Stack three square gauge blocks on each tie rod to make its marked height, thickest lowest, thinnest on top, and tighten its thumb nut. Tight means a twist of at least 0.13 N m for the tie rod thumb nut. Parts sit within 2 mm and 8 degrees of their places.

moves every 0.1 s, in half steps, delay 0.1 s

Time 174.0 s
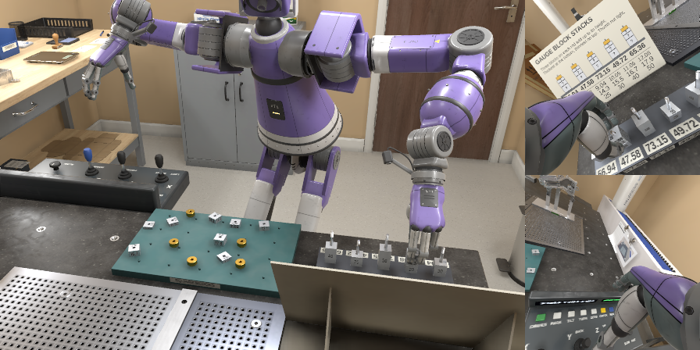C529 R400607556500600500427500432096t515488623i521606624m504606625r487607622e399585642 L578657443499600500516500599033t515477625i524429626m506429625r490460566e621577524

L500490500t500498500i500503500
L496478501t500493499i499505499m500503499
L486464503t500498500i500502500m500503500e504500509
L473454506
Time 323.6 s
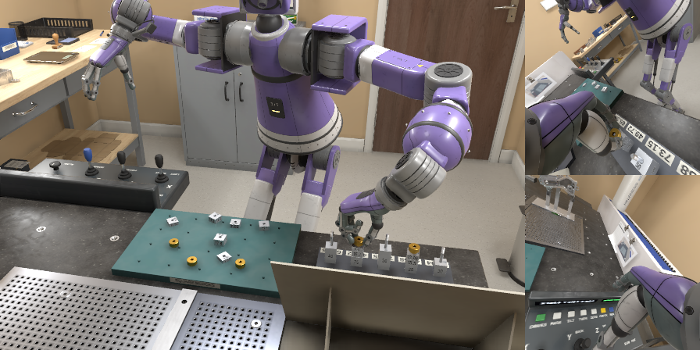C529 R400607556500600500427500432096t515488623i521606624m504606625r487607622e400582643 L551653449500600500580500440013t517468624i523440625m505440625r490460563e600588494

Lt499480493i499510497r500500497
hold
Lr500500497
hold
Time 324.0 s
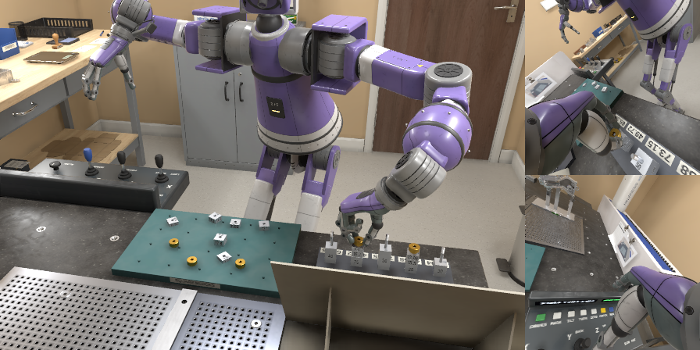C529 R400607556500600500427500432096t515488623i521606624m504606625r487607622e400582643 L551653449500600500580500440013t517468624i524440625m506440625r490460560e600588494

L500500500500504500500t498479492i498509496r500499497
L500500500500528500500
L500500498500554498500
L498500498500564498500t498476491i498509497m500512494r500499499
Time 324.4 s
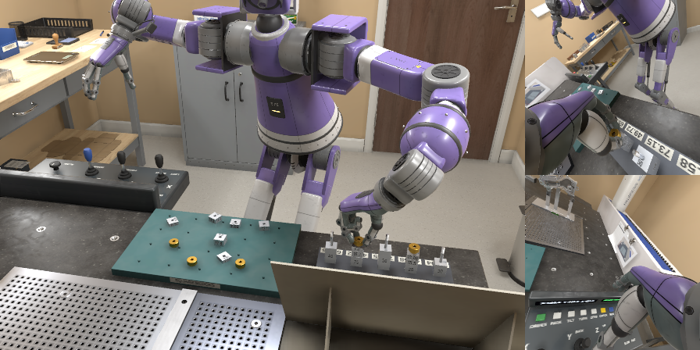C529 R400607556500600500427500432096t515488623i521606624m504606625r487607622e400582643 L551653449500600500566500425013t518468624i524440625m506440625r490459557e596589491

L498498500500562500500t498474490i498512496m500513494r500499499
L500498502500540500500t498471488i497514495m500513494
Li497515494r500499499
Lt496472488
